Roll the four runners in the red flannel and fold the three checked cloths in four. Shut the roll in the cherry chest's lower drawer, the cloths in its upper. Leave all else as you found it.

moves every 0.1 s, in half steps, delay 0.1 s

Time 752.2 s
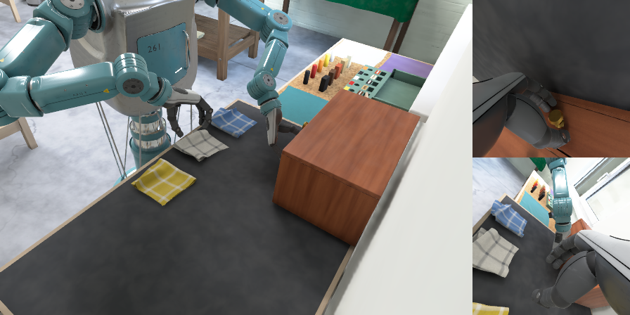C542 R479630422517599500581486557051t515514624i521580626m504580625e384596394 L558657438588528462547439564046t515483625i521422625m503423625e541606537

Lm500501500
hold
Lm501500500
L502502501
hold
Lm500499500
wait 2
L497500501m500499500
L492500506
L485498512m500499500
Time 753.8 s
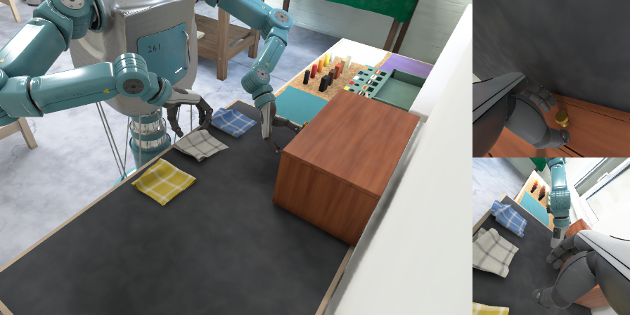C542 R479630422517599500581486557051t515514624i521580626m504580625e384596394 L553653442588528462547439564046t515483625i521422625m504422625e542605540

L497446501
L503446499
L508452496
L511458493
L514472490
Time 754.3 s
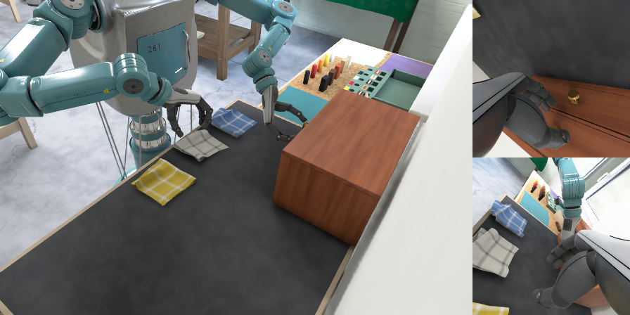C542 R479630422517599500581486557051t515514624i521580626m504580625e384596394 L553639442588528462547439564046t515483625i521422625m504422625e544598540

L515486488
L515494486
L517498487
L513500492
L508500494
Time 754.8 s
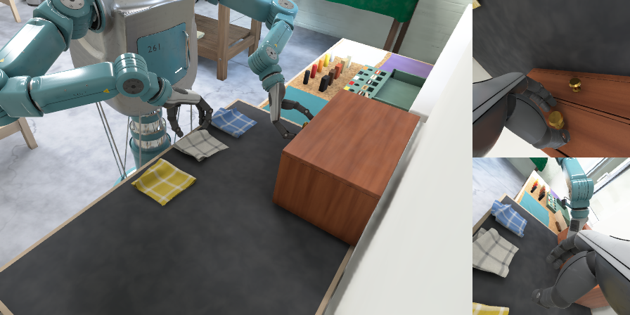C542 R479630422517599500581486557051t515514624i521580626m504580625e384596394 L558636439588528462547439564046t515483625i521422625m504422625e544596538

hold
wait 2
Lt500495500i500505500m500505500
hold
Lt500495500i500505500m500505500
Lt500496500i500504500m500505500
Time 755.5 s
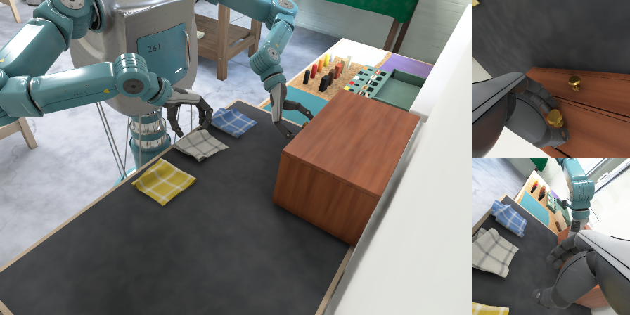C542 R479630422517599500581486557051t515514624i521580626m504580625e384596394 L558636438588528462547439564039t515480625i521426625m504426625e544595538

Lt500496500i500504500m500505500
Lt500496500i500504500m500505500
Lt499495500i500504500m500505500
Lt499495500i500504500m500505500
Lt500495500i500504500m500505500
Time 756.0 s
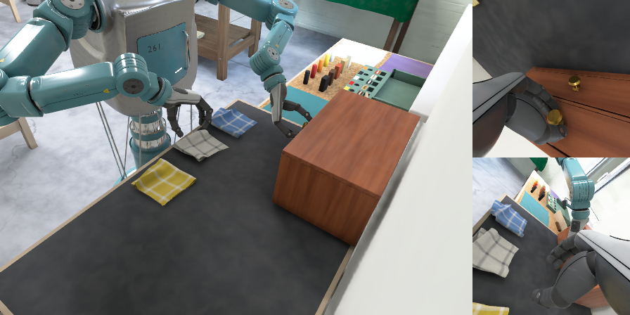C542 R479630422517599500581486557051t515514624i521580626m504580625e384596394 L558636438588528462547439564026t515474625i521432625m504434625e544596538

Lt500500499i500504500m500505500
Li500504500m500505500
Lt500501500i500504500m500505500
Li500505500m500505500
Li500505500m500505500
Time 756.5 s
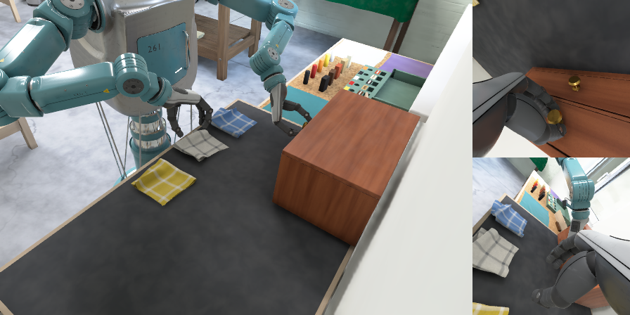C542 R479630422517599500581486557051t515514624i521580626m504580625e384596394 L558636438588528462547439564018t515473624i521438625m504441625e544596538

Li500499500m500505500
Lm500505500
Lt501488497i499508497m500502498
Lt502479494i499515495m500504497
Lt502479494i499515495m500504497
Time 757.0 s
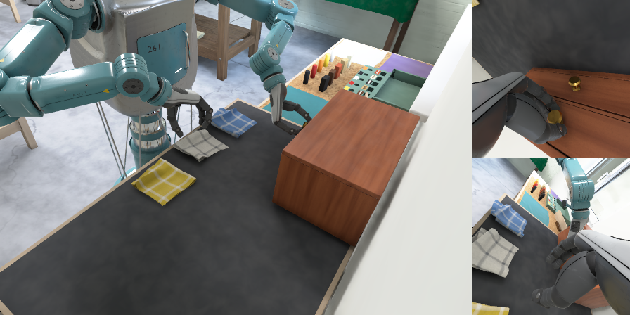C542 R479630422517599500581486557051t515514624i521580626m504580625e384596394 L558636438588528462547439564014t515472624i521439625m504448625e544596538

Lt502483495i499513496
Lt502483495
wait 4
Lt503481494i500514495
Lt503479493i499515494m501504498
Lt503476492i499517493m501505498
Lt503478493i499516494m500504498
L500498500t502483495i499513495m500503499
hold
hold
Lm500502499
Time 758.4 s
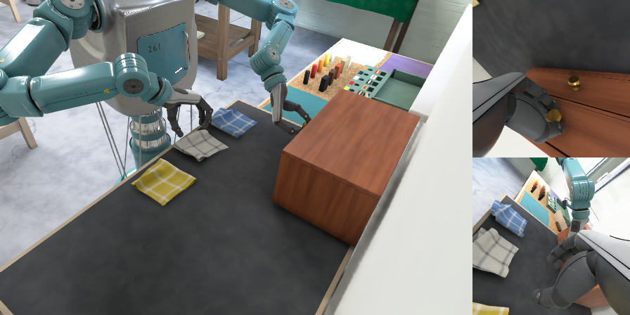C542 R479630422517599500581486557051t515514624i521580626m504580625e384596394 L558636438588528462547439564010t515469624i521441626m504448624e544595538

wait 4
L498496499
hold
hold
L496496501t503479493i499516493m500503499
L493496502t503477492i499518493m500504499
L490496505t503476491i499519492
L489498507i498519492
L489498507
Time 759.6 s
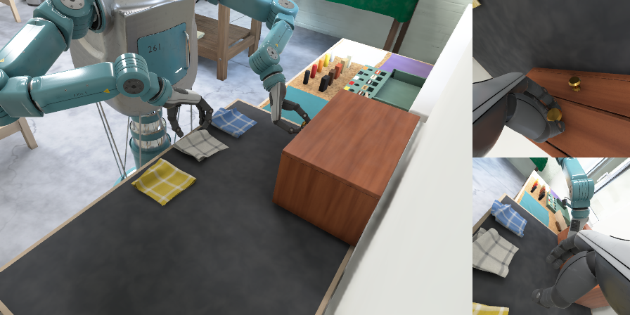C542 R480630422517599500581486557051t515514624i521580626m504580625e384596394 L557636439588528462547439564008t515468624i523441626m504449624e545595539

L490498505
L492498504e501494498
L493498502
hold
hold
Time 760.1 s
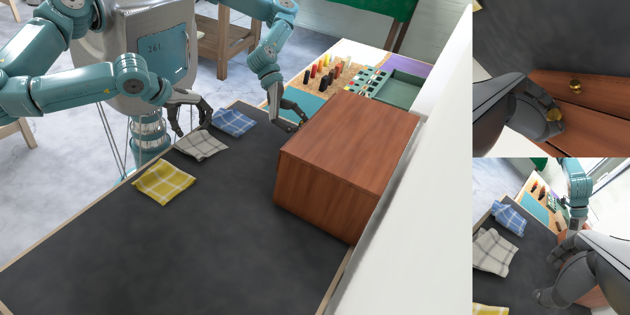C542 R479630422517599500581486557051t515514624i521580626m504580625e384596394 L556636440588527462547439564008t515468624i521441626m504449623e545595539

hold
L495498502i499518493m501505498
L490498505
L481498510
L472500518
L467500522
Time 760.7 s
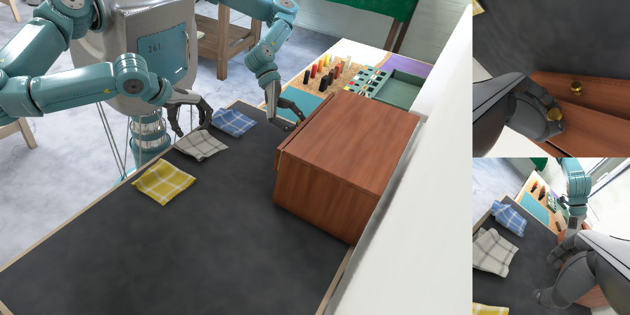C542 R479630422517599500581486557051t515514624i521580626m504580625e384596394 L554636441588527461547439564008t516468624i524441626m504449624e545595540

L463500525500498500500
L463500525
L463500525
L464500523
L464500523t501483494i497513495m500502499
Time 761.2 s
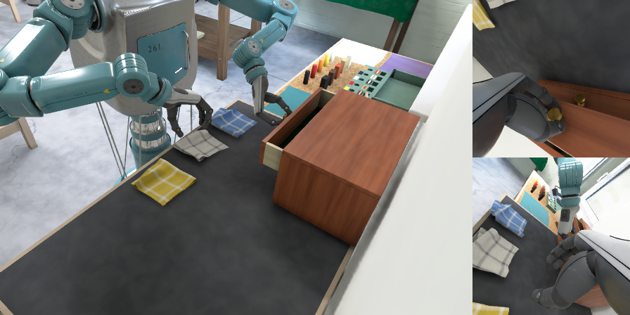C542 R479630422517599500581486557051t515514624i521580626m504580625e384596394 L545636448588527461547439564008t516468624i524441626m504449624e545597542

L464500523t501482494
L463500525t502480493i497515494m500503499
L464500523t502477491i497517493m500504498
L464500523t502476491i498518493m500505498
L464500523t502479492i498517493m501504498
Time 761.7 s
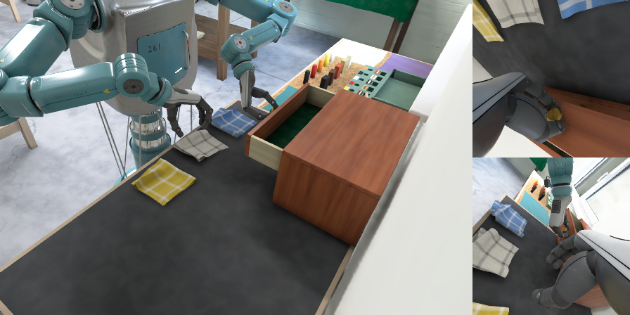C542 R479630422517599500581486557051t515514624i521580626m504580625e384596394 L536636454588527462547439564008t515468624i521441626m504449623e545599544

L464498523t502476491i499518492
L464498523
L466500524t501483494i499514495m500502499
L472500520
L480500514t502480493i497515494m500503499
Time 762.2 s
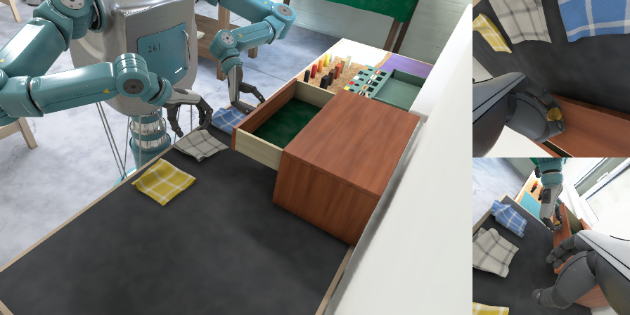C542 R479630422517599500581486557051t515514624i521580626m504580625e384596394 L527636460588527461547439564008t516468624i523441626m504449623e544602544

L487500508t502482494i497514495
Lt501484495i498513495m500502500
hold
Lt502481493i499515494m500503499
Lt502483494i498514495
Li498513496m500502500
L497498503i498513495
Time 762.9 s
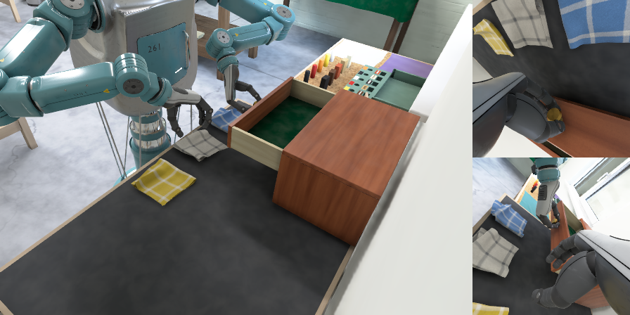C542 R479630422517599500581486557051t515514624i521580626m504580625e384596394 L525636461588527462547439564008t515468624i522441626m504449623e544603543

L494498504t502481493i499515494m501503499
L494498504t502479492i499517493
L494498504t502476491i499518492m501504498
L494500504t502479493i498516494m500504499
Lt501484495i498513495m500502500
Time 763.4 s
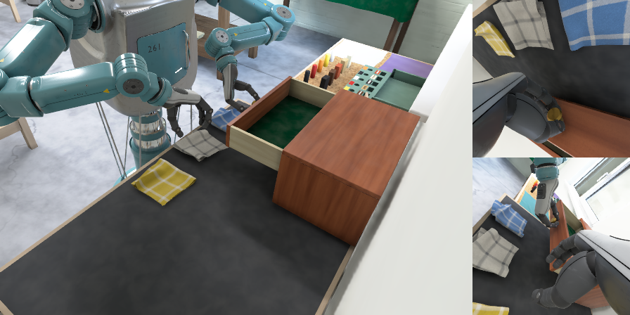C542 R479630422517599500581486557051t515514624i521580626m504580625e384596394 L523636462588527462547439564008t516468624i523441626m505449623e544603543

L497500503
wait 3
Lt501492498i499507498m500501500
Lt500499500i500501500m500501500
Lt500501500i500499500m500499500
Lt500501500i500499500m500498500
Lt500502499i500498499m500497500
Lt500502499i500498499m500496500
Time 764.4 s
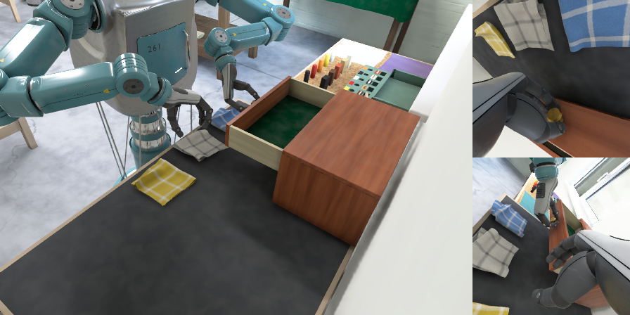C542 R479630422517599500581486557051t515514624i521580626m504580625e384596394 L523636463588527462546439564012t515471624i523439626m504448623e543603543

Lt500508500i499491499m500486501
Lt500512501i499486500m500481502
Lt500511501i499488500m500482502
Lt500505500m500489501
Lt500501500m500492501
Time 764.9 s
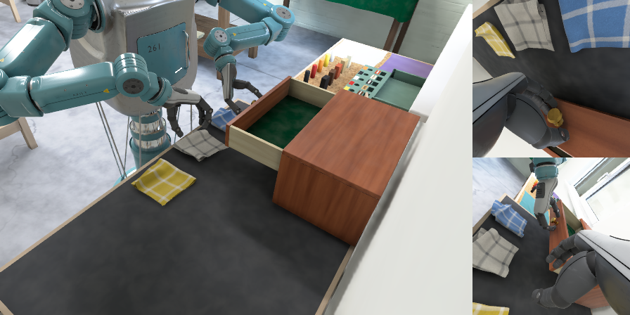C542 R479630422517599500581486557051t515514624i521580626m504580625e384596394 L523636463588527462546439564041t515483624i521425625m504428625e543603543

Lm500494501
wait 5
L500500500
Lm500499501
L498500499
L497500501
hold
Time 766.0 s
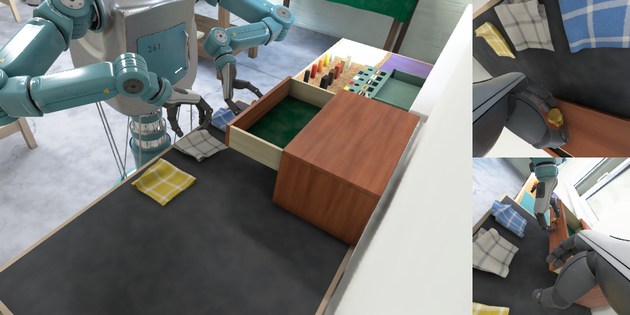C542 R479630422517599500581486557051t515514624i521580626m504580625e384596394 L523636463588527462546439564045t515483624i521424625m504422626e543603543

Lm500502499
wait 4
L500502500
hold
hold
hold
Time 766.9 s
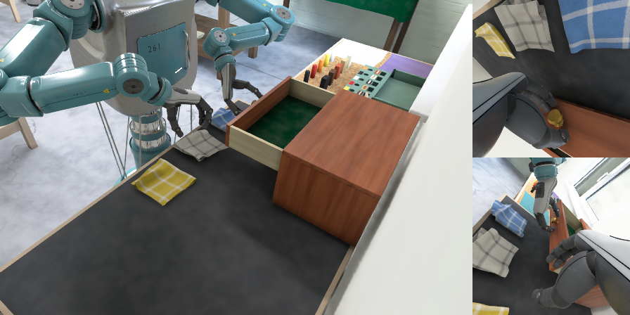C542 R479630422517599500581486557051t515514624i521580626m504580625e384596394 L523636463588527462546439564044t515483624i521424625m504423625e543604543

R498502506500498500500t500506500i500495500m500495500 L496500505i500501500m500501500
R498506512500496500500 L491502507t500496500i500503500
R496512522501494498500t500505500i500494500m500495500 L485502512t500498500i500502500m500502500
R494518530501492496500t500501500i500498500m500499500 L479504516t500498500m500501500
R491520537501490496500t500505499i500496499m500498499 L479506518503496503500t500493499i500504500m500503500
R494520540501490498500t500499500i500499500m500499500 L481506517506490508500t500499500i500501500m499500500
